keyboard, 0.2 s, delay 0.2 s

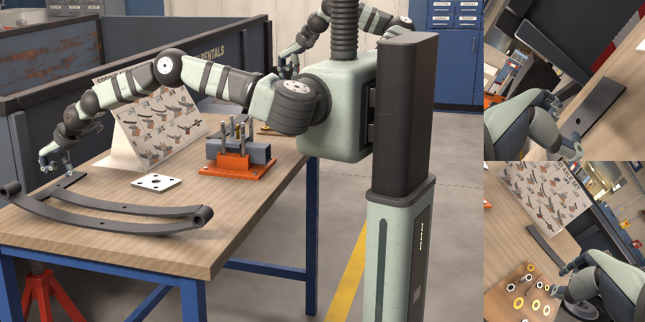R 141 397 1921, -1 100 -1, -94 0 35, 10, tips 12 23 105, 12 56 106, 6 36 62, -9 34 55. L -513 552 1466, -2 100 0, 93 2 -36, 34, tips 13 -7 93, 13 -71 93, 5 -36 62, -8 -34 56. Base. Camera 1388, -1 34 94, 100 3 0

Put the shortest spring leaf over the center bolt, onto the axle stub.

L> f1
